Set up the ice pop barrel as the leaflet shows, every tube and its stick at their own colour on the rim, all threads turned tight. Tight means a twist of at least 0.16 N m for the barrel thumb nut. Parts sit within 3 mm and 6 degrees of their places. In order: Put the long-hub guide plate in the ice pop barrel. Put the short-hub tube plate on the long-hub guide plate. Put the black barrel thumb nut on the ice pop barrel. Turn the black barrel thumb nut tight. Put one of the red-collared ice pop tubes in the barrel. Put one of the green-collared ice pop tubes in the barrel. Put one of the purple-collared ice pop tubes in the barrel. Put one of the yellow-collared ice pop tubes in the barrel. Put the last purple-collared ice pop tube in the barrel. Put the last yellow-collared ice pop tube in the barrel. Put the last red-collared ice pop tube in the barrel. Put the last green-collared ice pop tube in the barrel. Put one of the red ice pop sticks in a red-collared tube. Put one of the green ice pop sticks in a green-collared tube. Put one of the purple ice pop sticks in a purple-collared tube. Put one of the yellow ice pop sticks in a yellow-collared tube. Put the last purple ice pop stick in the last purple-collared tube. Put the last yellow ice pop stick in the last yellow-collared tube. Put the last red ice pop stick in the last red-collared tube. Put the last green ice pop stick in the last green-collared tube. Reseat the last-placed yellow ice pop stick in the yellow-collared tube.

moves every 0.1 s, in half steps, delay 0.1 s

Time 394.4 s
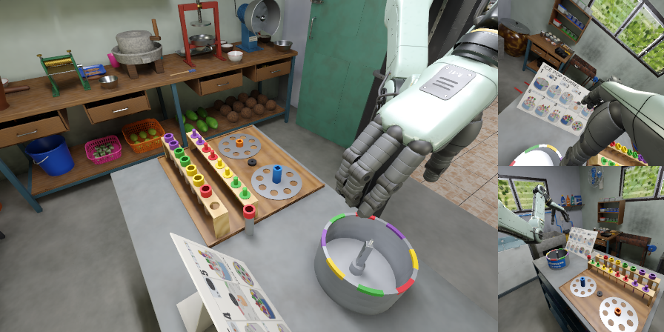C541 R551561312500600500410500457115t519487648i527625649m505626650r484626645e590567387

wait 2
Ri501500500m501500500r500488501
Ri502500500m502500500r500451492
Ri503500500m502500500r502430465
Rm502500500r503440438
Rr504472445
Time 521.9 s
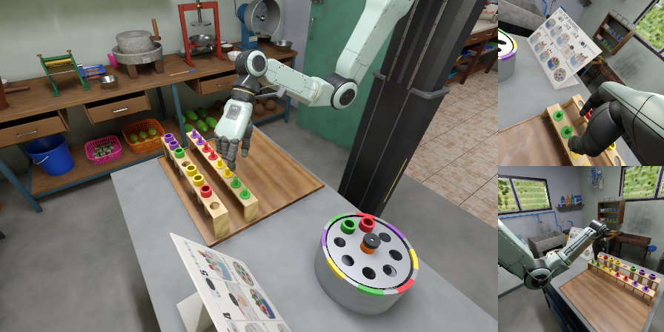C541 R488614394500600500453500412031t520522649i519591650m508552589r487548579e573589453

R412502559500516500500
R412502559502516502500
R414500559502516502500
R412500559500514502500
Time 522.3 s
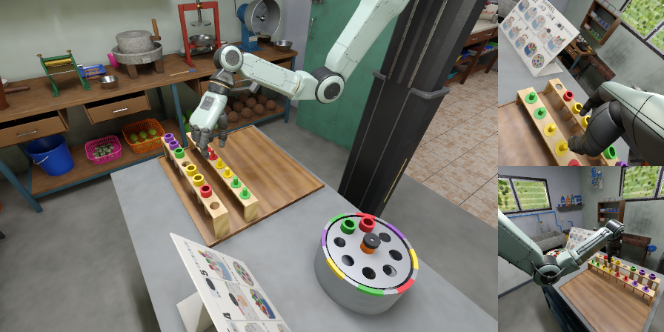C541 R469615408501600500443501418031t520522649i519591650m508552589r487548579e562585455

R412500559500514502500
R414500557500516502500
R414504557500516502500
R412508557500516504500
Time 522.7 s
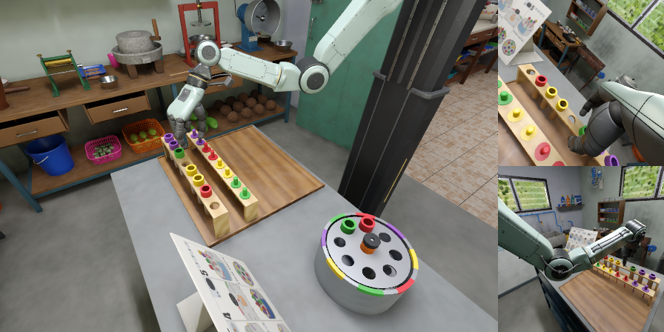C541 R449615421501600500434501425031t520522649i519591650m508552589r487548579e549578458

R418514554500514504500
R429524547500512502500
R448528534502510502500
R475526516
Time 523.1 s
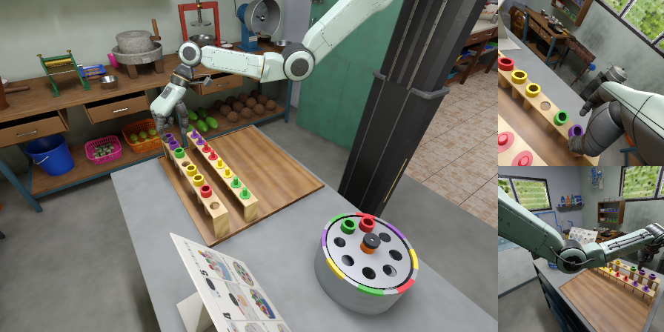C541 R432619433501600499427501432031t520522649i519591650m508552589r487548579e537568462

R494518502
hold
R502502498
hold
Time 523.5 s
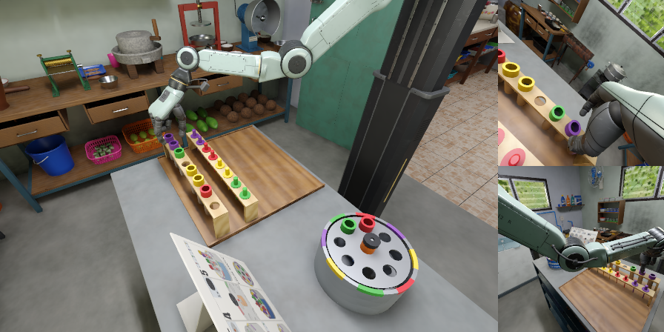C541 R431622434500600500426501433031t520522649i519591650m508552589r487548579e535566463

hold
R500512498t500503500i500496500
R500524496t500505500i501493500
R500524498t500505500
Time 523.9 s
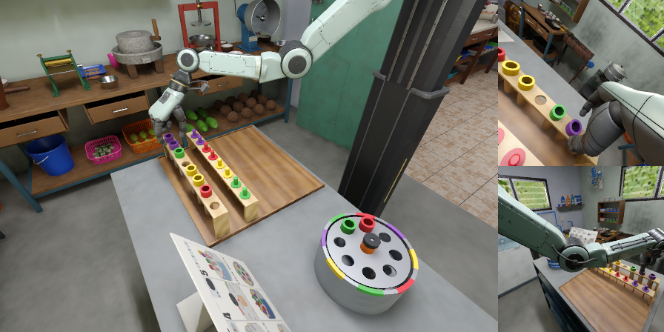C541 R431624434500600500426501433029t520523649i519589650m508552589r487548579e535567463

R502518500t500504500i501493500
R500512500t499504500i500494500
R500508500t499504500i500494500
Rt500504500i501493500
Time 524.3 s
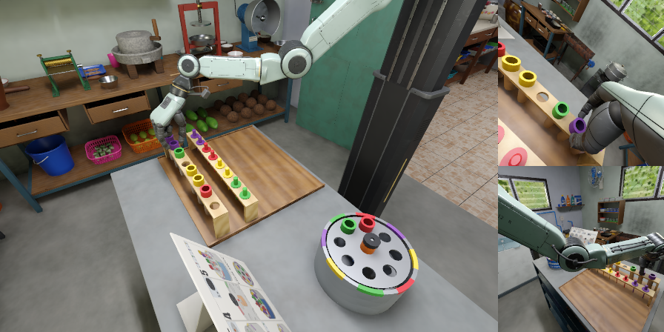C541 R430628434500600500426501433019t519528649i520581650m508552589r487548579e535567463

Rt500505500i500498500
Rt500501499i500497499
Rt501505499i501493498m500500499r500501499
R500498500t501508498i502489497m500500496r500500497
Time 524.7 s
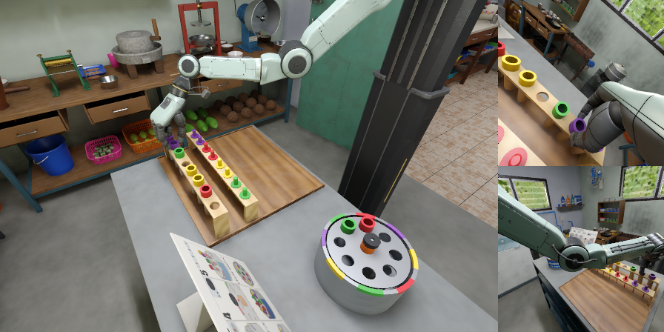C541 R430628434500600500426500433017t519530649i520579651m508553589r487548579e535567463

R500484500t501511498i502488497r500500496
R502464500m500500496
R502434500m500500496r500500497
R500410500m500500496r500500497
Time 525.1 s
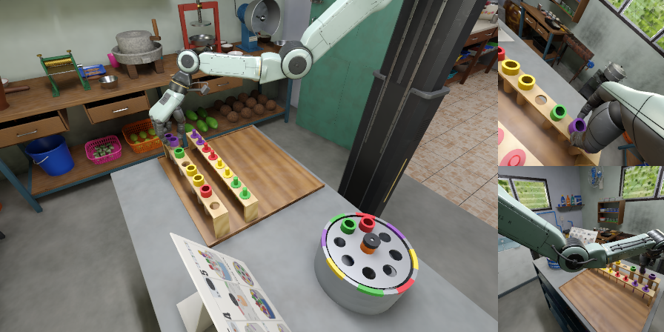C541 R431623434500600500426500433015t519531649i521578650m508553584r487548575e536567463

R500396500m500500496r500500497
R506400496m500500496r500501497
R530426476500504500500r500501497
R557454456500508500500t502511498m500500497r500501497
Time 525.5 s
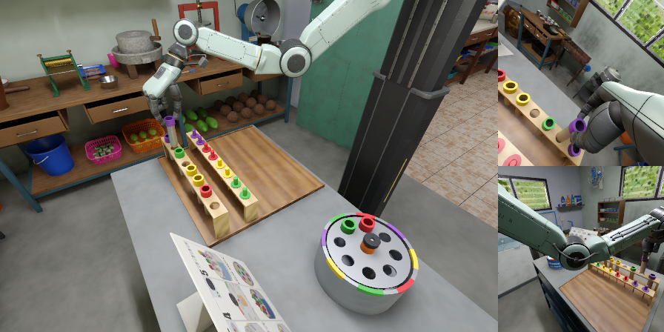C541 R432601433499600500425500434015t519531649i521577650m508553579r487549571e534565462

R576474440500508500500
R583482436500508502500m500501498r500501498
R585490435502510502500
R583494436502510500500
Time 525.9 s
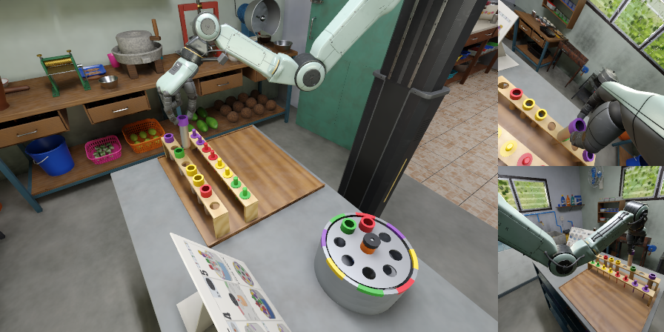C541 R448595420497600501421498439016t519531649i521578650m509553576r487550568e545575457

R585496433500508500500r499502499
R585496433500508502500
R585496435500510502500
R585498433500510500500
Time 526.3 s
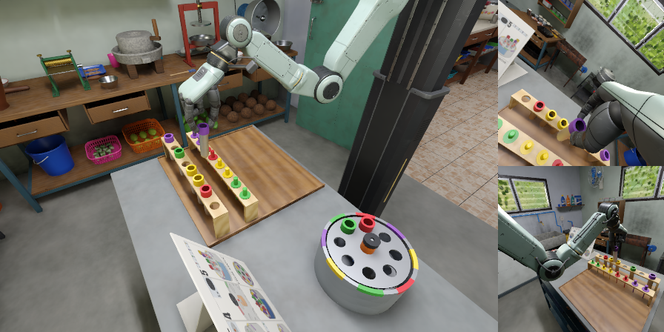C541 R467594406495600501417496445016t519531649i521578650m508554576r486552567e559583451

R585498435500508500500
R585498435500508502500
R583500436500508502500
R583500436500508502500
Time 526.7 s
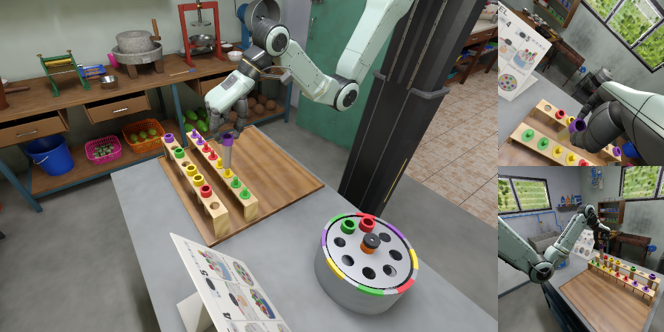C541 R485594391493600502413495451016t519531649i521578650m508554576r486552567e572588446

R585500435500510502500
R585500435500510502500
R583500436500508502500
R583500436500508502500
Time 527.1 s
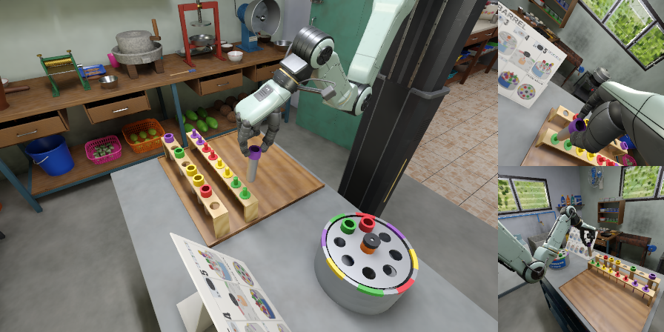C541 R504594376490600502410492458016t519531649i521578650m508554576r486552567e582590442

R584500438500508502500
R584500438500508502500
R583502436500510500500
R583504436500510500500
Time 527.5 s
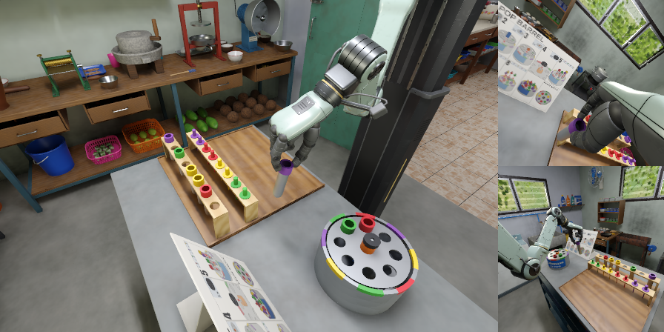C541 R523594362488599503407490464016t519531649i521578650m508554576r486552567e589590437

R583504436500508502500
R583504436500508502500
R584506438500508502500
R584510438498508502500
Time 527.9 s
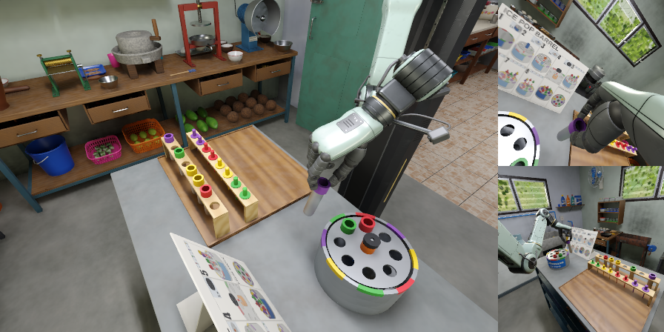C541 R541595347487599504405488471016t519531649i521578650m508554576r486552567e595588429

R576516442498508502500
R565520451500508502500
R542520471
R517518489
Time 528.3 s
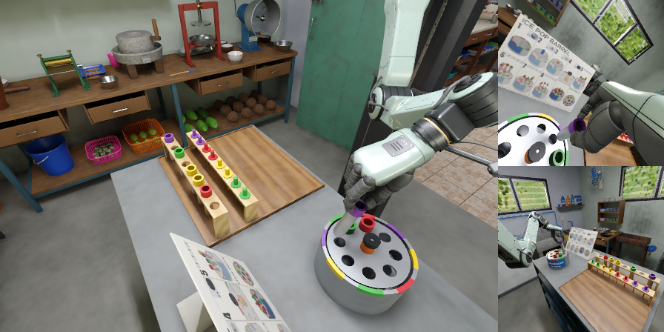C541 R557599335484599505404486477016t519531649i521577650m508554576r486552567e602585421

R502512498
hold
hold
hold
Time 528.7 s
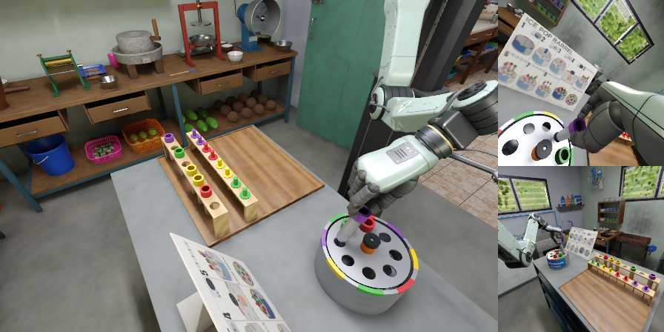C541 R558601335485599505404486477016t519531649i521578650m508554576r486552567e602585420

hold
hold
Rt503511498i501490498
hold
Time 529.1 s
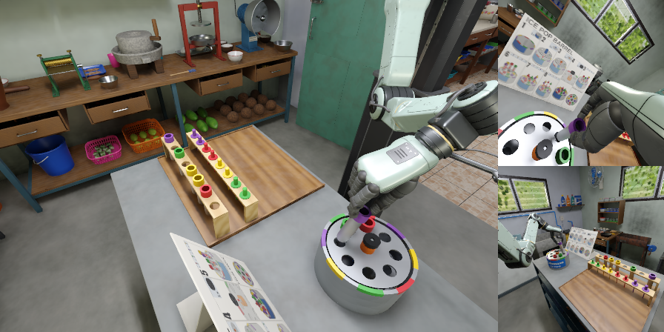C541 R558601334485599504404486477016t519531649i521578650m508554576r486552567e602585420

hold
hold
R498510498
R496520498
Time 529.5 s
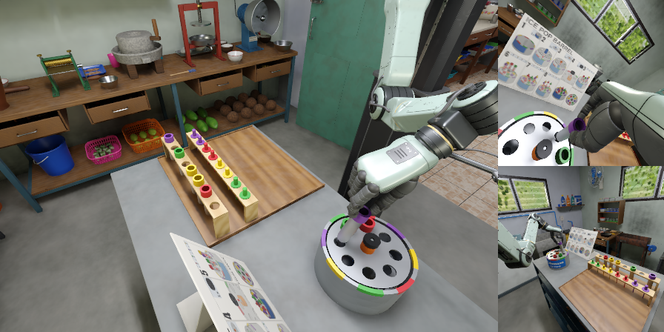C541 R558601334485599504404486477016t521531649i521578651m509554576r486552567e602585420

R494522500
R496518500
R500512500
R502506500498500498500t500510497i501489497
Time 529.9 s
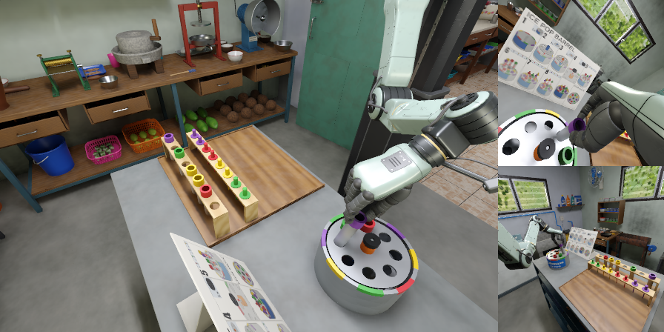C541 R557606334485599505404487477016t521531649i521578651m509554576r486552567e602585422

R494504500497500492500
R482508503497500486500
R474508506496500478500
R474506506494500476500
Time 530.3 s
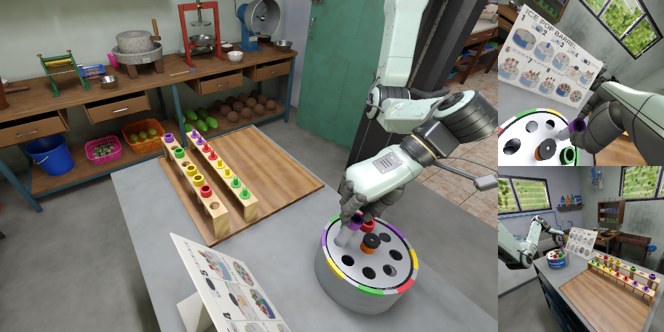C541 R555607335493600503403494477016t520531648i520578650m509554576r486552567e601586422

R484502503497500484500
hold
hold
hold
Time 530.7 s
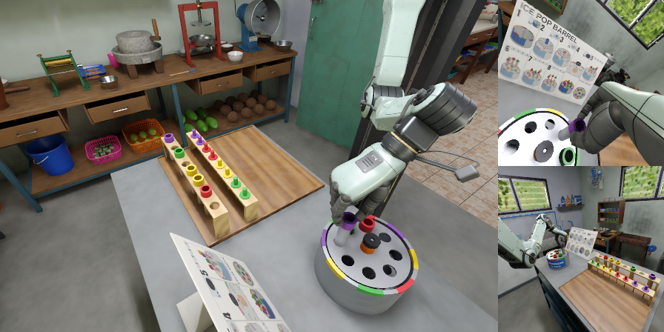C541 R552608335502600501403503477016t520531648i520578650m509554576r486552567e597585422

hold
hold
hold
R500518500
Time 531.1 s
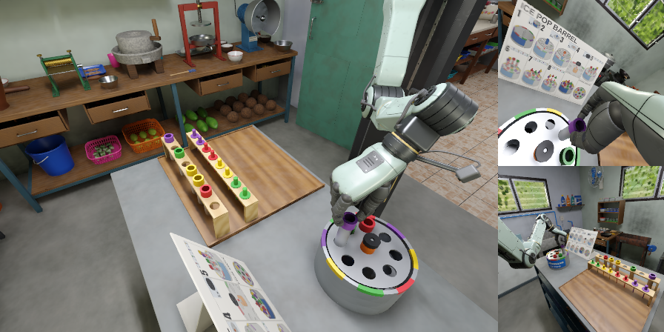C541 R552608335502600501403502478016t520531648i520578650m509554576r486552567e597585422

R500538500
R500548500
R500550500
R500542502
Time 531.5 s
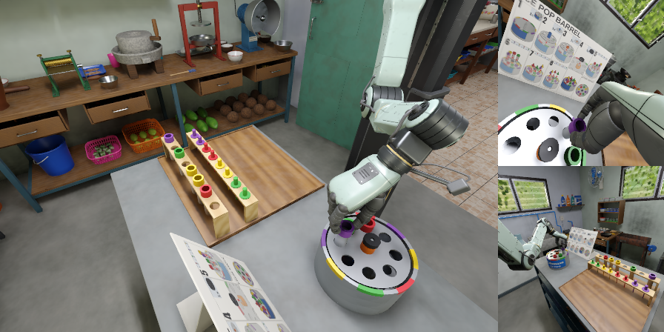C541 R552616335502600501403502478016t520531648i520578650m509554576r486552567e597586424

R500530502
R500518500
R500512500
R500506500
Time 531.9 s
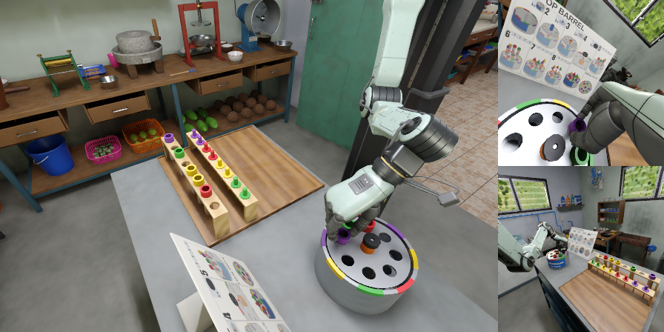C541 R552622335502600501403502477016t520531648i520578650m509554576r486552567e598587426

hold
hold
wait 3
R500498502
R500494502
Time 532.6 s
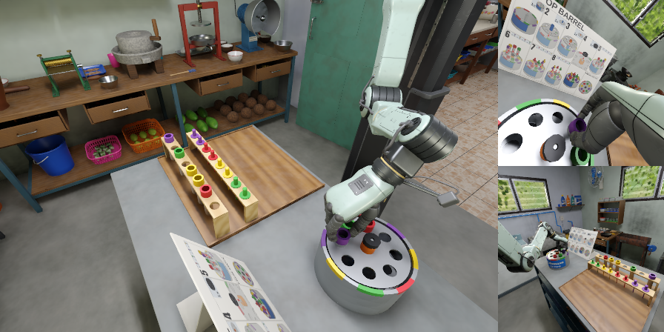C541 R552622335502600501403502478016t520531648i520578650m509554576r486552567e598587427

R500494500
hold
hold
hold
hold
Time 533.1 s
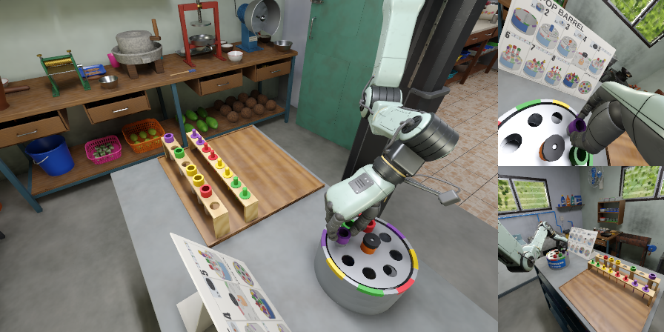C541 R552622335502600501403502478016t520531648i520578650m509554576r486552567e598587426

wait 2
R502500500500500504500
R502500500498500506500t500510498
R502506500
R500510500
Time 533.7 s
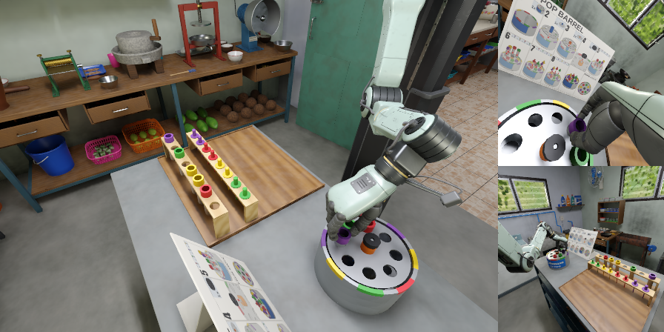C541 R553622335500600500403500477016t519531648i520578650m509554576r486552567e599588427

R500508500
hold
hold
hold
R500508502
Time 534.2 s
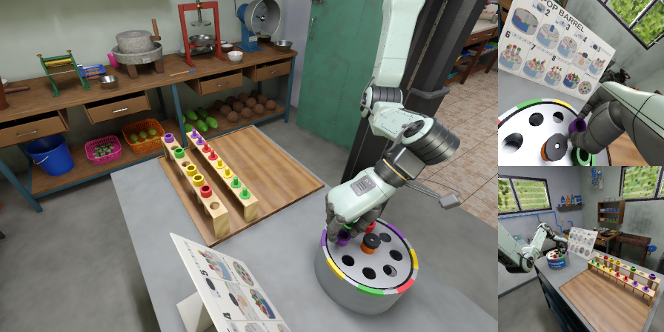C541 R553623335499600500403500477016t519531648i520578650m509554576r486552567e599588427

R500516502
R498512500
hold
R500500500
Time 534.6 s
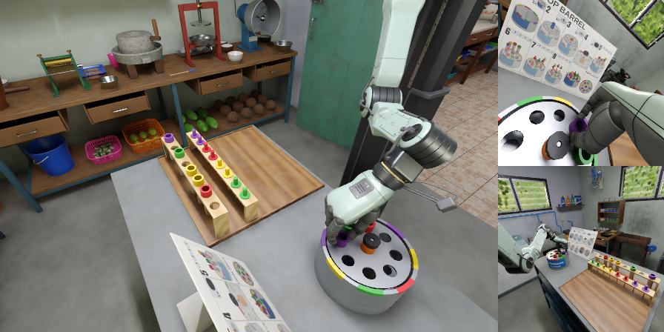C541 R553626335500600500403500477016t519531648i520578650m509554576r486552567e599588428

hold
Rt501508499i501492498
R500498500500502500500t500503500i500497500
Rt500499500i500501500
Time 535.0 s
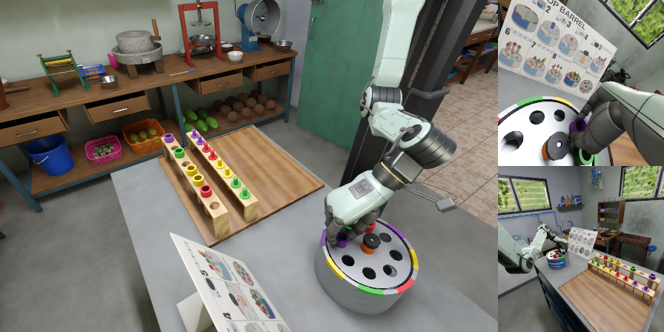C541 R553626335499600500403500477016t519530648i520578650m509554576r486552567e599588428

R500500500500502500500
Ri500501500
Rt500499500i500501500
Rt500497500i499503500
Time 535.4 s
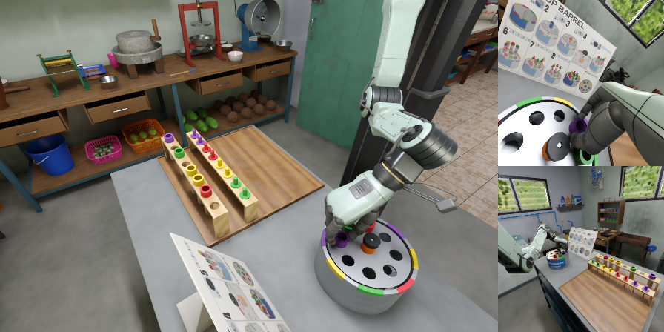C541 R553626335500600500402500479019t518529648i520579651m509554576r486552567e599588428

Rt500493500i499508499m500499503r500498503
Rt501491500i499511499m500499508r501497507
R500492500t501494500m500498509r501497508
R500476500t501498500i500504500m499499508r501498508
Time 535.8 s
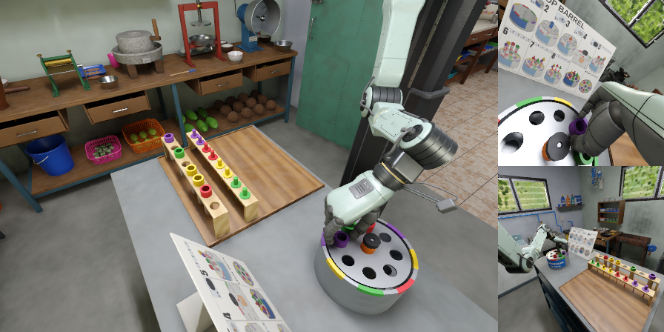C541 R553626335500600500402500479028t518523648i519587650m509553579r486550570e599588428

R486460507t500501500m499500506
R463448521r500500504
R440450535500498500500m500501502
R421466544500496500500
